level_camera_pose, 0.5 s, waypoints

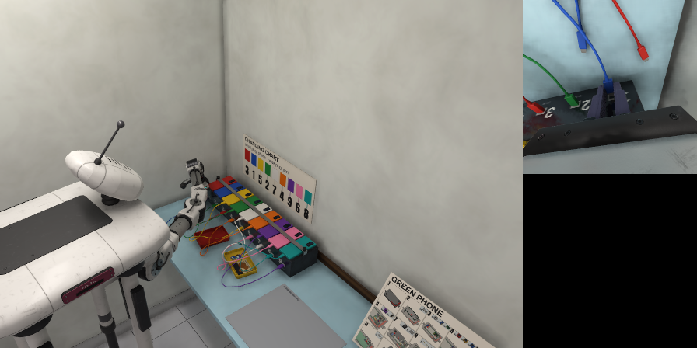R -269 1245 1758, 20 97 16, -60 -1 80, 15. Base. Camera 1297, 1 53 85, 100 -3 0
R433811690520597516440499580015 B500500500

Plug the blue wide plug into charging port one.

R435811692519597515440499580000
